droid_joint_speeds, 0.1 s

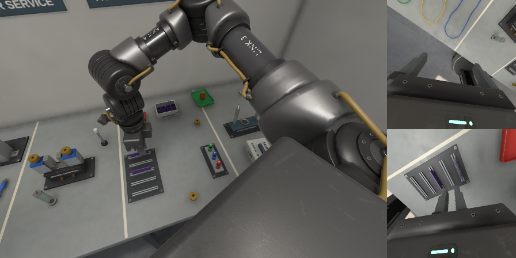R joints 105 17 -113 112 -67 6 -53, 469 -130 89, 1 0 -100, 83 -56 1, 16. L joints -39 135 41 112 -69 28 147, 471 388 243, 0 0 -100, 0 -100 0, 110. Torso joints 690. Base. Head -40 50. Camera 109 -49 582, 49 -41 -76, -64 -77 0

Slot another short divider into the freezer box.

[-0.18, -0.31, -0.01, 0.08, 0.04, -0.24, -0.12, 0.86, 0.00, -0.01, 0.00, 0.00, 0.00, 0.00, -0.01, 0.00, 0.000, 0.000, 0.000, 0.00, 0.00, 0.00]
